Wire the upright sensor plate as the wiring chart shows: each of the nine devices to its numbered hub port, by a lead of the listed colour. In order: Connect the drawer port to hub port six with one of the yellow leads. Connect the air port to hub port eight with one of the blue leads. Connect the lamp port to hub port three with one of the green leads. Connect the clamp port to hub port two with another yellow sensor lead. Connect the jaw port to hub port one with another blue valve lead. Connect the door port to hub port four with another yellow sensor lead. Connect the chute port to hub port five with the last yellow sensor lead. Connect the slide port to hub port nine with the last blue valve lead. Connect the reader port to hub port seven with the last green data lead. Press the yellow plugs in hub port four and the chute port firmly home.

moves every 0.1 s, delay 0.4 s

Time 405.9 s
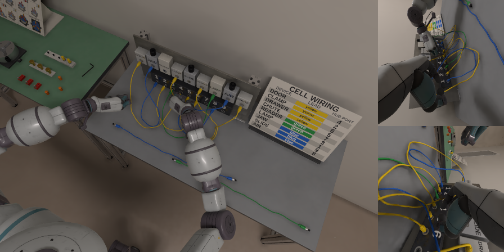C565 R493784416537561571412497548006t524539633i526577635m509554592e527786266 L412773412509562578400507506006t524461633i527423635m509446592e281738322

R519505455501520500500 L497511492501485500500
R525509458500520500500 L497512493500485501500
R528512461500520500500 L497511493500485501500
R529514463500520500500 L497512493500485501500
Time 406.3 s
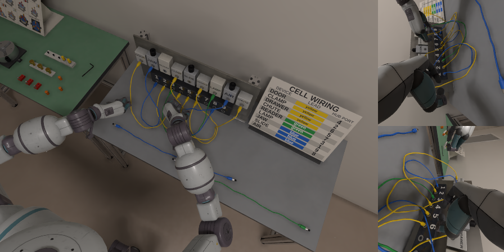C565 R490775395552560560426496567007t524539633i526578635m509554593e522797256 L409778409491562578402507483006t524461633i527423635m509446592e284751320

R528514464500520500500 L497512493500485501500
R528514465500520500500 L497512493500485501500
R529514465500520500500 L497512493500485501500
R529514465500520499500 L497512493500486501500e521524500
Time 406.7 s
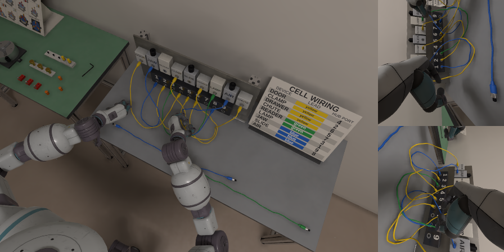C565 R501778377566560545447495585007t524539633i526578635m509554593e520805244 L407783406475562575408508463006t524461633i527423635m509446592e291763319

R529514465500520499500 L498513493500486501500e522523501
R529514464500520500500 L498513493500485501500
R530515463500520500500 L497514493500485501500
R531516463500520499500 L497514494500485502500
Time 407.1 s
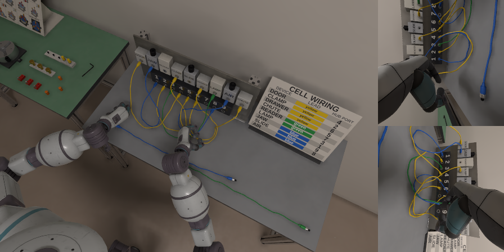C565 R512784363574561528469494595007t524539633i526578635m509554593e517810236 L405787403462562569416508446006t524461633i527423635m509446592e297772318

R532518463499520499500e497506478 L498515494500486502500
R532520465500519500500e498505478 L498516494499486501500
R532522469500518500500e498504478 L498516494499486501500
R529524472500515500500e497504480 L498517495500486501500
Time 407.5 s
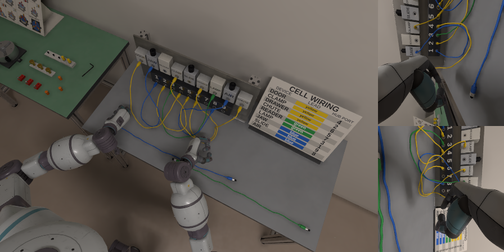C565 R525789348579561508496493600007t524539633i526578635m509554593e514815226 L403792400449562559429508430006t524461633i527423635m509446592e305782317

R525522479500512499500e499503482 L499518496500489501500
R520521484499508500500 L499520496499493501500
R516515489 L499516498
R511513493 L499513499500499501500
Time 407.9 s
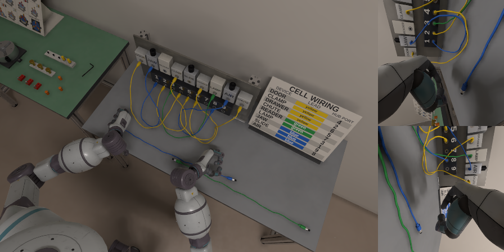C565 R538797332578562487522493597007t524539633i526578635m509554593e513817217 L401798397437562547445507417006t524461633i527423635m509446592e315790316

R506507496500501499500 L500507499
L500503499
R500501500500500500500
hold
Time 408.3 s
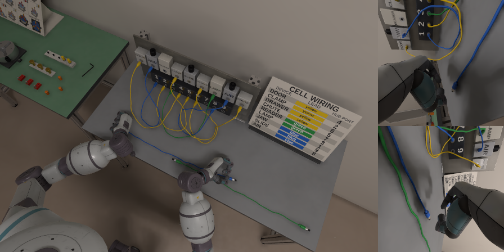C565 R547806324575562477534493594007t524539633i526578635m509554593e514818208 L400806396432562540455507411006t524461633i527423635m509446592e320795314

R500501500 L500501501
R502509499 L498509501
R505517498 L495516502
R506519498 L494518503
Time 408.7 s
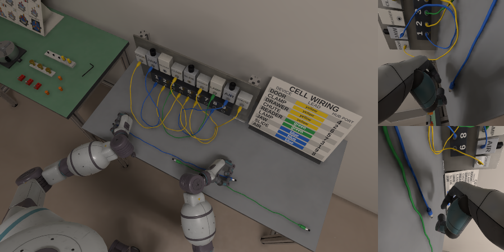C565 R548807323576561477534493594007t524539633i526578635m509554593e514818208 L400807396432561540455507411006t524461633i527423635m509446592e320795314

R505514499 L495514503
R502510500 L497512501
R501507501 L499510501e497499499
R501505504 L500509501
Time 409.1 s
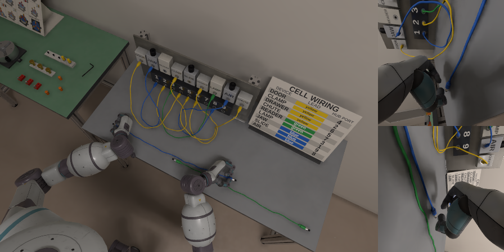C565 R550813323575561477534493594007t524539633i526578635m509554593e513818205 L398812396432561540455507411006t524461633i527423635m509446592e318796312

R503502509 L500508500
R504501511
R504500511
R502501507
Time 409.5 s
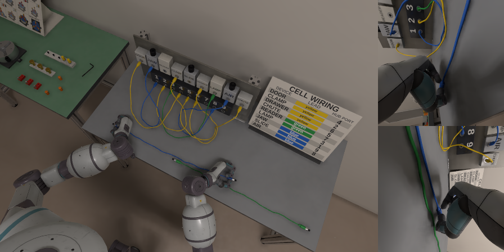C565 R551816323576561477534493594007t524539633i526578635m509554593e513818204 L397817397432561540455507411006t524461633i527423635m509446592e317796311

R501502502 Li500500501
R500505498
R499506497 Lt502501501
R499505498
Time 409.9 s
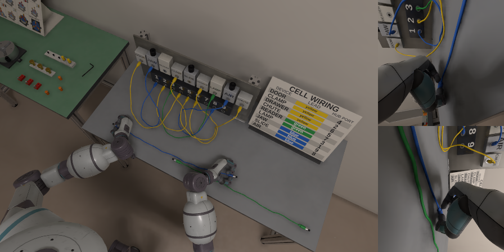C565 R552816327575561477534493594007t524539633i526578635m509554593e513818208 L398817397432561540455507411006t523460633i526423635m509446592e317796311

Rt501499501i500499500
Rt502499501 Lt503501501
hold
Rt502501501i500498500 Lt502499501i500502500
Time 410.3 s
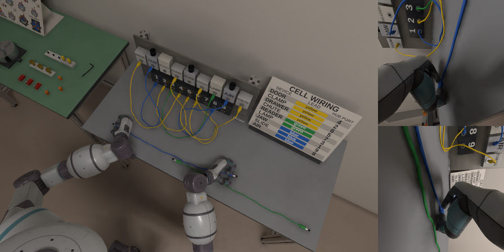C565 R552818326576561477534493594006t523540633i526578635m509554593e512818207 L398817397432561540455507411006t523460633i526423635m509446592e317796311

Rt502504501i501495500 Lt501496501i500505500
hold
Rt501503500i500495500 L500504501t501496500i501505500
Rt501503500i501495500 Lt501501500i500503500
Rt501500499i500498499 Lt501497498i501505498m500500499
Rt501505497i501493496m500500497 Lt502492495i502509495m500500496
Rt502510495i502488494m500499496 Lt502487493i502513493
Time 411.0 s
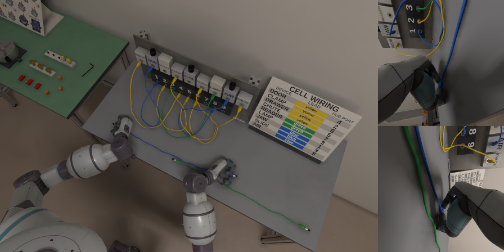C565 R552817326576562478534492594003t523543633i526577636m509554593e512818206 L398817397432561540455507411002t523458633i526425636m509446592e317796311

R500503500t502511495i502487494 L500503499t502489495m500500496
R498498501i503487494m500500496 L501498498t502488495m500500496
R497492501500500500500t502511495m500500496e503498503 L503492497500500500500m500500496
R495485502i503487494m500500496e504498506 L504485498m500500496
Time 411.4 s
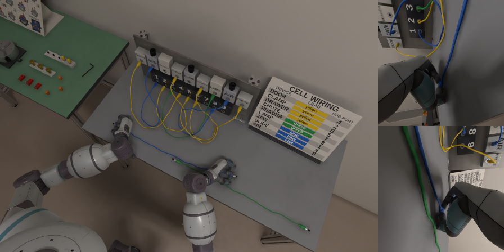C565 R552817326576562478534492594001t523544632i526575635m509554593e512818206 L398817397432561540455508411000t524457632i527426635m509446591e317796311

R494481502t501507497i501490496m500500496 L506481497t501492497i502509496m500500496
R493482502t500503499i499494498m500500496 L507481496t501496498i501506497m500500496
R494482502m500500496 L506482497m500500496
R496489502i500495497m500500496 L504489499m500499497
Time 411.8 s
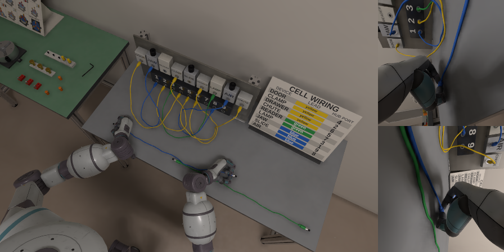C565 R551815327576562478534492594000t524545632i528574635m509554586e513818208 L398815396432561540455508411000t524456632i527427635m509446585e318796311

Rt501505498m500501497 L502496499
L500500499
R500500500
hold
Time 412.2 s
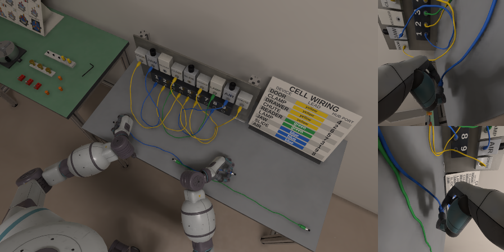C565 R549808327576562478534492594000t524544633i527574636m509554582e513818211 L400808395432561540455508411000t524457632i527427635m509446581e320796313

hold
R499490501 L502489500
R498478502500499500500 L505476499500501500500e504494511
R496467502501495500500i501494497m500501499 L507464499500505500500t500494498
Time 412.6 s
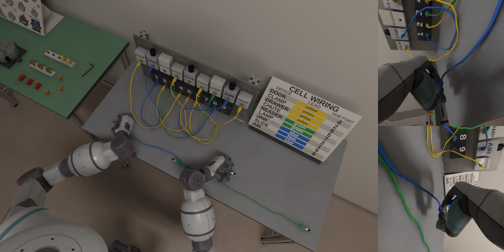C565 R549807328576562478534492594000t524544633i527574635m509555579e513818212 L401807395432561540455508411001t524457632i527427635m509445579e320796314

R496462503501491501500 L508458499500510501500t500495499
R495459503501487501500e520490503 L510454498499515501500t500495498
R494459504501484501500t501507497i502493496 L511454498499517501500t501493497i501508496
R492462507502483501500t501508497i502491496 L515457497500518501500t501492496i502509496
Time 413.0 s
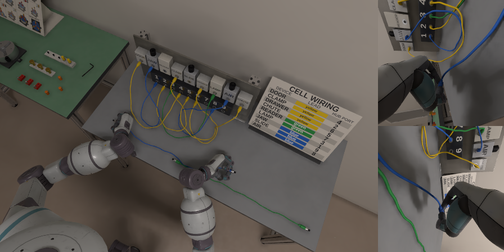C565 R548800329576562480531492595000t524544633i527574635m509555579e515817215 L403799395433561542452508413001t524457632i527427635m509445579e321793317

R489466511502483501500t501509496i502490495 L520460497500518500500t501490496i502510495e493480515
R486471515502483501500t501510495i502489494 L525466497499519500500t501489495i502511494e498482516
R483477518502482501500t501512494i502488493 L528470497499519501500t502488494i502512493
R480484521502482501500 L532477496499519501500
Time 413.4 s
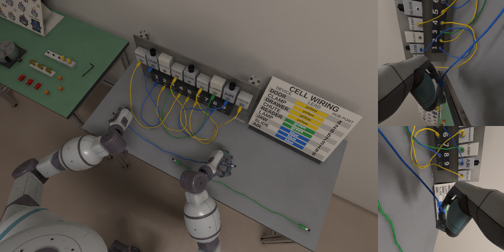C565 R545785331578562495513491599000t524544632i527574635m509556578e521813216 L407782394442560555435506424000t524457633i527427635m509445579e318788322

R479489523502482501500i502487493 L535480495500519500500
R478495524502482501500t502512495 L538486494499519500500
R478500524502482501500 L539490494499519500500
R478504526501482502500 L539492495499519500500
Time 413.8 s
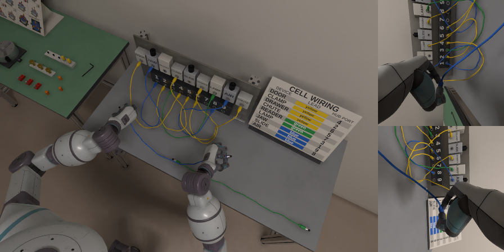C565 R539773338576563517489488599000t524544632i528574635m509556578e527809219 L419768393457560568417505444000t524457632i527427635m509445579e317781328

R480505527502482502500 L539493495500519500500
R483506529502482501500 L539494496500520500500
R487509530502482501500 L540495498499520500500
R492510533502482502500 L541495501499519500500
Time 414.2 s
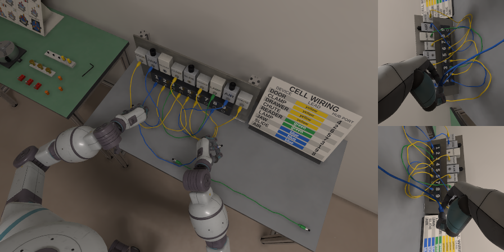C565 R528771351568563538462486591000t524544632i528574635m509556578e531806222 L437761391479560577404503471000t524457632i527427635m509445579e324778334

R497512534502482502500 L542497505499519501500
R503514535502481502500 L541500510499520501500
R508515535502481502500 L540501517499520500500
R514516535502482502500 L537505524499520500500
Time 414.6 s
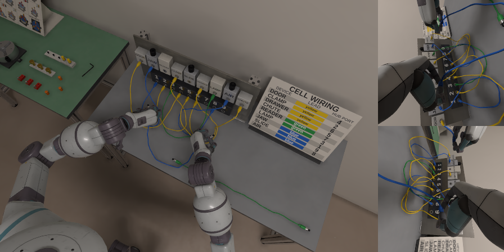C565 R521774364555562555440483579000t524544632i528574635m509556578e536802224 L455758390500560580400502498000t524457632i527427635m509445579e330775339

R518518536502483501500 L535507531499519500500
R522519535502486501500e516478515 L532509536499518500500
R523521534501490501500 L530510538499517500500
R522525529 L526511538499512500500
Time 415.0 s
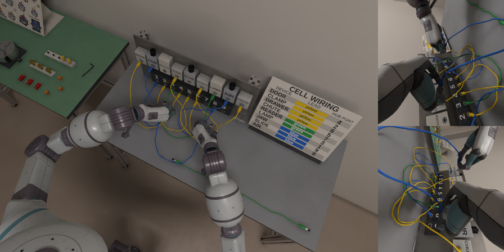C565 R523780379539562569423481561000t524545632i528574635m509556578e545793227 L472759396520560577403500526000t524457632i527427635m509445579e337771345

R521526523 L524510537500506499500
R518525517 L521509532500502499500
R515522513 L517508527
R509518510 L512506521
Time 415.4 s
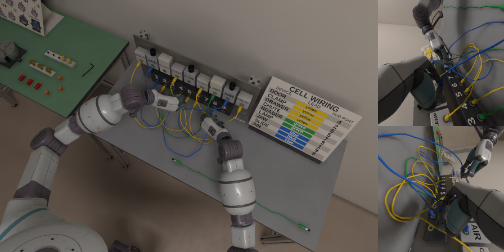C565 R530787392528561574415480549000t524545632i528574635m509556578e550787232 L484762409535561571411499545000t524457632i527427635m509445579e343766350

R505513508t501509496i501490495 L508506515
R502507504t501505498i500493497 L504503509
Lt502492497i502509496m500499499
Lt501496498i501506497
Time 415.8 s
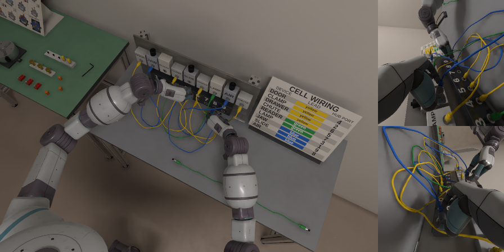C565 R538797399528561574415480548000t524545632i528574635m509556578e548786238 L493765422538561569412500548000t524457632i527427635m509445579e355764354

hold
hold
hold
R502500503 L501501502
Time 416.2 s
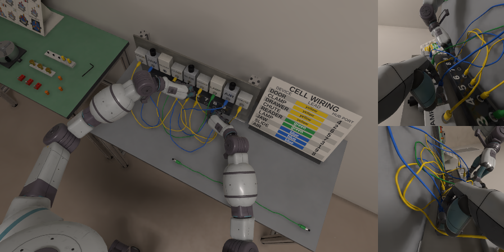C565 R538799400528561574415480548000t524544633i527574636m509556578e547786239 L494766425538561569412500548001t524457633i527427635m509444578e357764354

R503500505 L501500504
R503500506 L502500504
R502501505 L502500503
R501500505 L501500503
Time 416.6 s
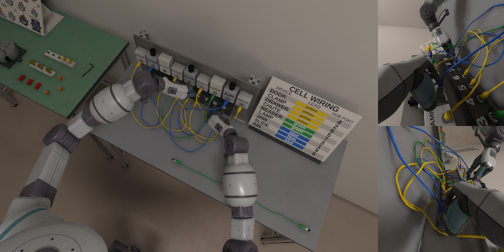C565 R538799401528561574415480548000t524544633i527574636m509556578e547786239 L494766425538561569412500548001t524457632i527427635m509444578e357764354

R501500504 L501500503
R502500503
R502500502 L501501501
R501500502
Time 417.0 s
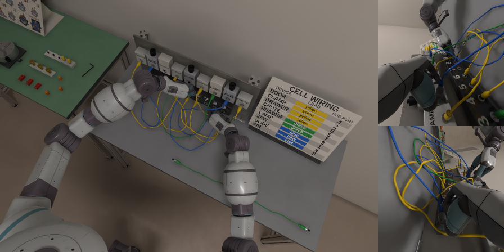C565 R539799403528561574415480548000t524544633i527574636m509556578e547786241 L495766426538561569412500548001t524457632i527427635m509444578e358764354

R501501502
hold
Rt501507498
Rt501508497i502492496
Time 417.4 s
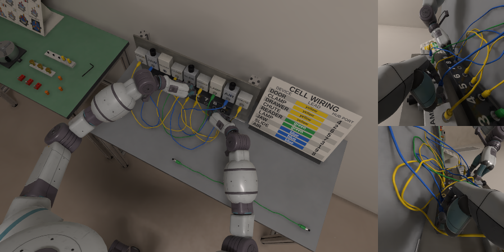C565 R540799404528561574415480548000t524544633i527574636m509556578e547785242 L495766427538561569412500548001t524457632i527427635m509444578e359763355

Rt501509496i502490495
Rt501512494i502487493 L500500501t500494498
Rt502515493i503485492 L501501502i501506497
R501500502t502516492i503484491 L502501504t500493498i501507497
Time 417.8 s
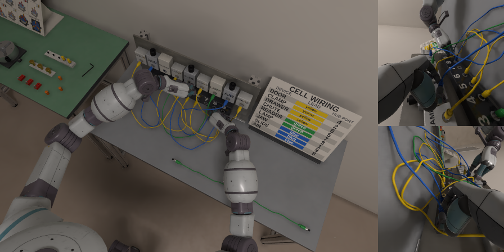C565 R540799404528561574415480548000t524544633i527574636m509556578e546785242 L495766427538561569412500548001t524457632i527427635m509444578e359764355

Rt501512494i502487493
R501501503t502513494 L501501503t501491497i502509496
Rt502514493i503485492 L501501503t501489496i502511495
Rt502516492i503484491 L502501504t501488495i502512494
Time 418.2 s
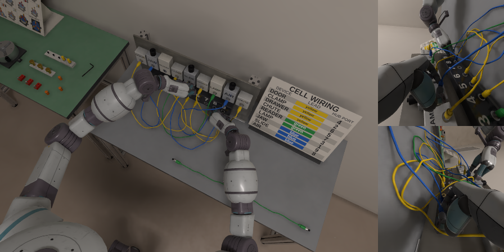C565 R540799404528561574415480549000t524544633i528573636m509556578e546785242 L495766427538561569412500548001t524457632i527427635m509444578e359763355

R502501503 Lt501486494i502514493
L502502503t502485493i503515492
R502501503 L502502503
R502501503 L502502504
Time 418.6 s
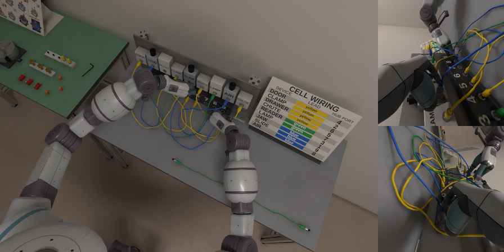C565 R540799404528561574415480548000t524544633i527573636m509556578e546785243 L495766428538561569412500548001t524457633i527427635m509444578e359763355

R502501503
R502502504 L502502505
R503502505 L503502506
R504502506 L504503507
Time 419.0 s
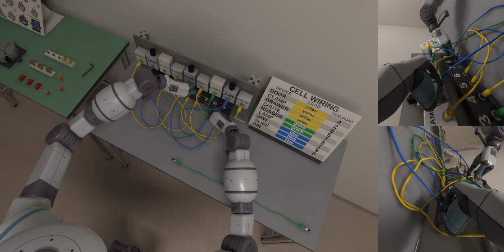C565 R540799405528561574415480548000t524544633i527573636m509556578e546785243 L496766428538561570412500548001t524457633i527427635m509444578e360763355

R504502508 L505503509
R505502509 L505503510
R506503510 L506503511
R506503510 L505503509
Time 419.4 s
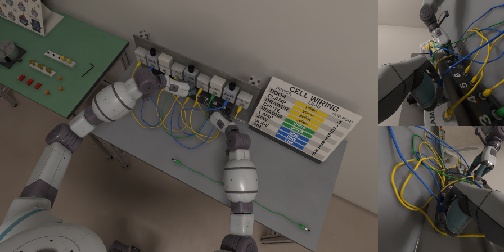C565 R540799405528561574415480548000t524544633i527574635m509556578e546785243 L496766428538561570412500548001t524457632i527427635m509444578e360763355

R504503508 L504503509
L505503509
R504503508
hold
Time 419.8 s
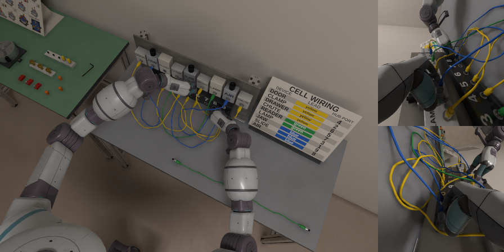C565 R541799406528561574415480548001t525544632i527573635m509556578e546785245 L496766429538561569412500548001t525457632i527427635m509444578e361763355

hold
R502502503 L502503504
R500501499 L500502500
R499501498 L499502499
hold
Rt501513494i502487494
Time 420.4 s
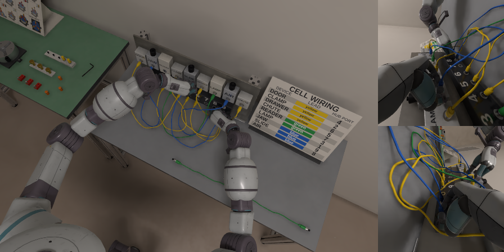C565 R541799406528561574415480548001t525543632i527573635m509556578e546784245 L497766430538561570412500548001t525457632i527427635m509444578e362763355

Rt501510495i502490495
Lt501488495i502512494
R500500500t501507497i502493496m500499503 Lt501496498i501504498
R500499499t500500499i500499498m500498509 L500500499t500501500i500499500
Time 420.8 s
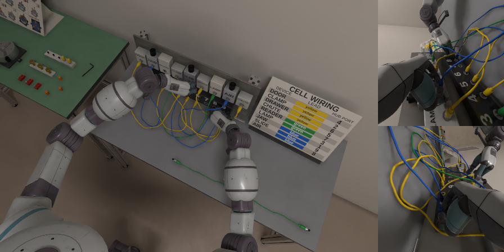C565 R541799406528561574415480548000t525544633i527573635m509556578e546785244 L496766429538561570412500548001t524457633i527427635m509444578e361763355

R496493491t500496500i500503499m500500510 L497496494
R492485481t500495500i499504500m500501509 L493491487t500501500i500499500
R487478470t500496500m500500507 L488486478t501501500i500499500
R482475463 L484486471t500503500i499497500m500500502
R479477459500503500500m500500502 L482490467500499500500m500501507
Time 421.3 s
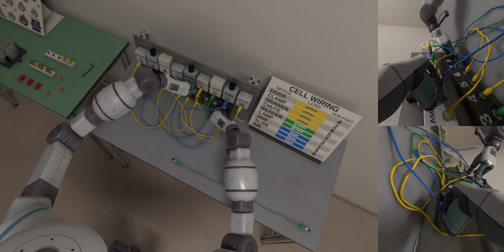C565 R541799406528561574415480548000t524544633i527574636m509554582e546785244 L496766429538561569412500548001t524457633i527427635m509444578e360763355

R478478458499507500500 L481495465500497500500i500498500
R483482455499510500500e496516467 L483501466499493500500m500500507
R490485455499511500500t500501500 L486504470500489500500m500500507
R497492470499508500500 L493503481500491499500m500501506
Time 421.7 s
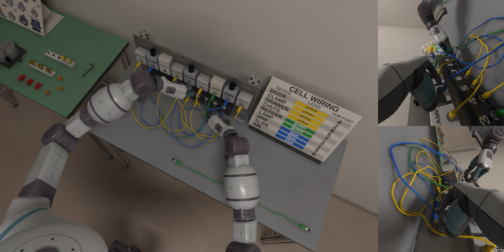C565 R535790392528561574415480549007t524539633i526577635m509554593e551786231 L491761419538561570412500548005t524459633i526424636m509444579e351764353

R501496489 Lm500501505
hold
hold
hold
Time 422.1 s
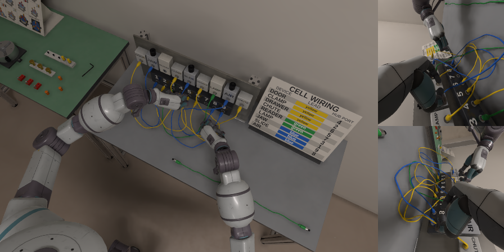C565 R529783374538561569423480560007t524539633i526578635m509555593e549792218 L484761406530561574407500538007t524461633i526423636m509445589e345768349

hold
R499499499 L499499498
L499499498
R500500500
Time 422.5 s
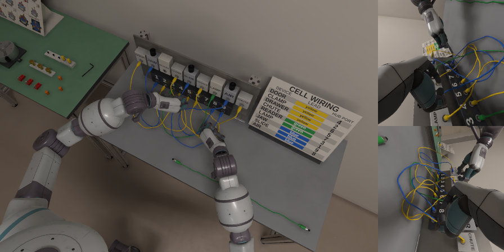C565 R530783373539562568424481562007t524539633i526578635m509555593e549792218 L484762406529561574407501536006t524461633i527423636m509446592e345768349

hold
hold
hold
L501500500e503503499
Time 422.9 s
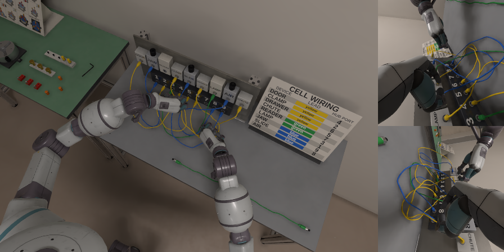C565 R529782373539562568424481561007t524539633i526578635m509555593e549792218 L483761405529561574407501536006t524461633i527423636m509446592e344768349

Le511515494
Le518526488
R500500500 Le523530484
Le525529483
Le527529483
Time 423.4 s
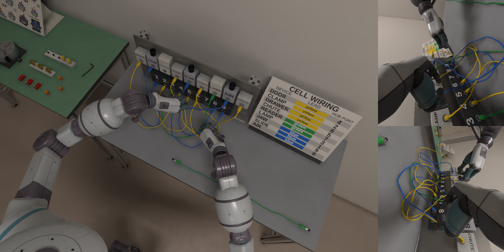C565 R529782373539562568424481562007t524539633i526578635m509555593e549792218 L484761405529561574407501536006t524461633i527423636m509446592e346771348

Le529528482
Le531526482
Le532524481
Le532522481
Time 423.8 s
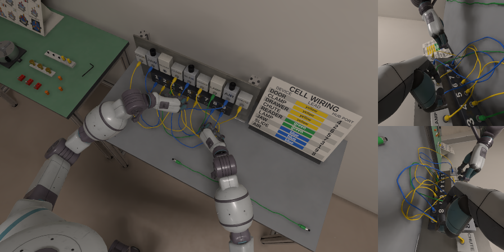C565 R529782373539562568424481562007t524539633i526578635m509555593e549792218 L484761405530561574407501537006t524461633i527423636m509446592e353780343

Le523514487
hold
hold
R509499480500506500500 L497504489500493501500
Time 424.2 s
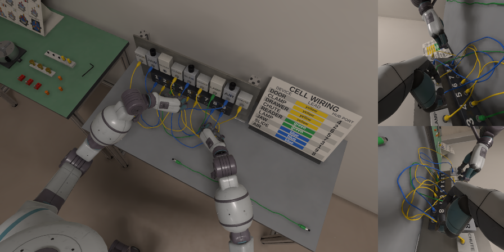C565 R529782373539562568424481562007t524539633i526578635m509555593e549792218 L483761405530561574407502537006t524461633i527423636m509446592e368793333

R519500461499512500500 L495509478500487501500
R527502453499515500500 L496511470501484500500
R532502456499515499500e494509462 L497510471501484499500e510522472
R535506460498516499500 L498513474500484499500
